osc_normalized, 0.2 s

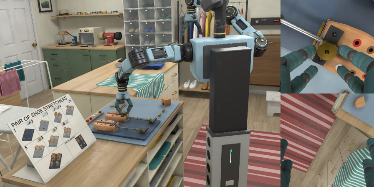R 469 62 1375, 0 0 -100, 0 100 0, 112, tips 19 -66 131, 19 66 131, -19 66 131, -19 -66 131. L 157 573 960, 0 0 -100, 2 100 0, 31, tips 19 23 131, 19 -24 131, -19 -23 131, -19 24 131. Base. Camera -1503 590 1605, 95 -7 -31, -9 -99 -5

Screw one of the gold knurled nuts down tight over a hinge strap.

[0.000, 0.000, 0.000, 0.000, 0.000, 0.000, -1.00, 0.000, 0.000, 0.000, 0.000, 0.000, 0.000, 0.000, 0.000, 0.000, 0.000, 0.000, 0.000, -0.020, 0.046, -0.004, -0.002, -0.001, 0.660, 0.45, 0.000, 0.000, 0.000, 0.000, 0.000, 0.000, 0.000, 0.000, 0.000, 0.000, 0.000, 0.000, 0.000, 0.000, 0.000]
